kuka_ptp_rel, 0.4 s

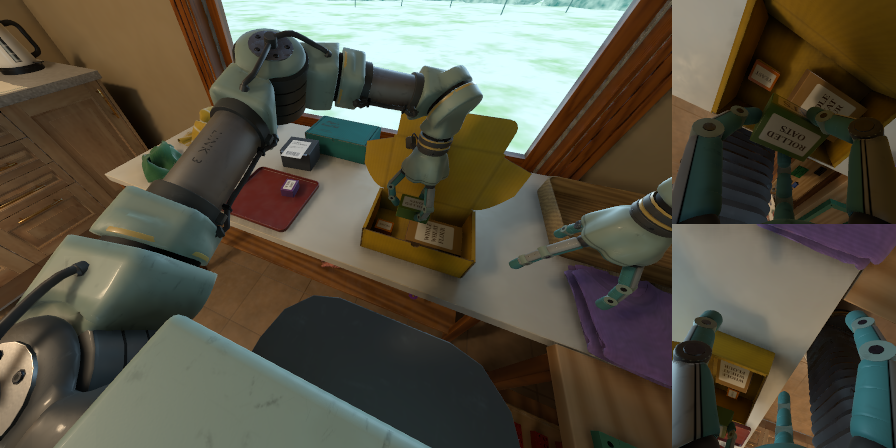R joints 97 57 -85 113 -122 111 29, 470 -276 148, 12 7 -99, -98 15 -11, 142, tips 0 -82 147, 71 41 147, -70 41 147. L joints 108 10 -108 80 -98 95 8, 535 13 140, -1 0 -100, 88 -48 -1, 58, tips 0 37 146, 31 -18 146, -33 -19 146. Torso joints 259. Base. Head 23 49. Camera 98 29 521, 61 26 -75, 39 -92 0

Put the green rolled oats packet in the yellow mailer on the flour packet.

R: PTP_REL {A1 0.06, A2 -0.17, A3 -0.02, A4 0.03, A5 -0.05, A6 0.10, A7 0.15}
L: PTP_REL {A1 -5.66, A2 -11.88, A3 -0.95, A4 -15.07, A5 -0.31, A6 -1.16, A7 -2.64}
L: GRIP(43.3)
